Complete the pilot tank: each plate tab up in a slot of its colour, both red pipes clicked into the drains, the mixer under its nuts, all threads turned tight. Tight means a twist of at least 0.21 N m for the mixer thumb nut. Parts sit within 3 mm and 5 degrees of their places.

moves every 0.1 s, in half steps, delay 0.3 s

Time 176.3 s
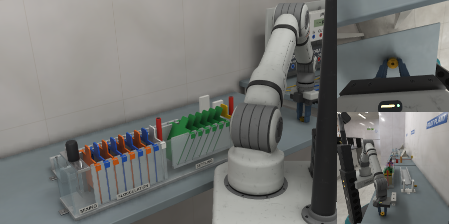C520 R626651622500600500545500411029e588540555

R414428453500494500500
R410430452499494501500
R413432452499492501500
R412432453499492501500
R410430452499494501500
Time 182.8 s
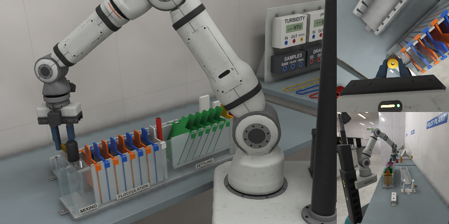C520 R419614504500600500599500488029e498509490

R500504503500618500500
R501504501500618500500
R501504501500618500500
R501504501500618500500
R501504501500618500500
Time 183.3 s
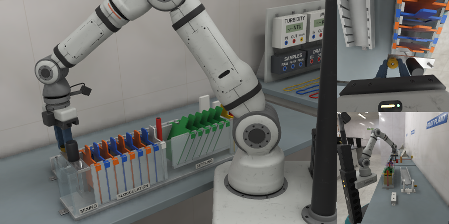C520 R418614504499600500554501416029e498509490

R501504501500618500500
R501504501500618500500
R501504499500618500500
R501504499499618499500
R501504499499618499500
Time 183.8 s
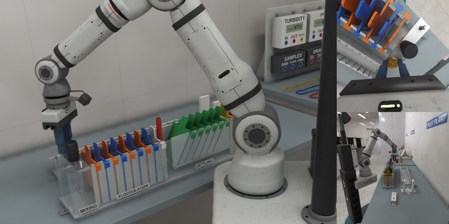C520 R418614505499600500457500410029e498509490

R501502499500620500500
R501502499500620500500
R501502499500618500500
R499502499500616500500
R499502499500616500500
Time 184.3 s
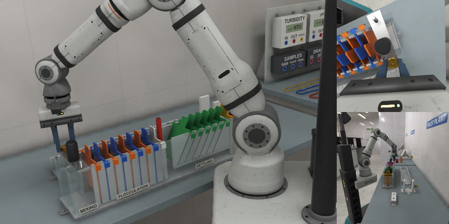C520 R419614505499600501401499489029e498509490

R499502499500618500500
R499502499500618500500
R499502499500618500500
R499502499500610500500
R497502500500572500500
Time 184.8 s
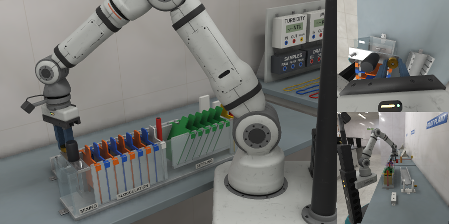C520 R419614505499600501439499579029e498509490

R497502500500530500500
hold
hold
R497502500500498500510
R497502500500498500508
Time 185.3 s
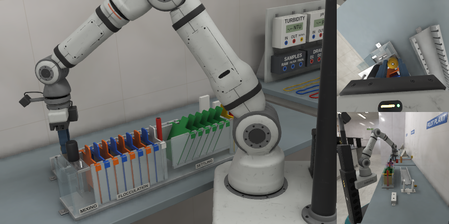C520 R419614505500600501487499599029e498509490

hold
hold
R500500500500498500500
R500502500500484500500
R500504500500464500500
R501502499500432500500
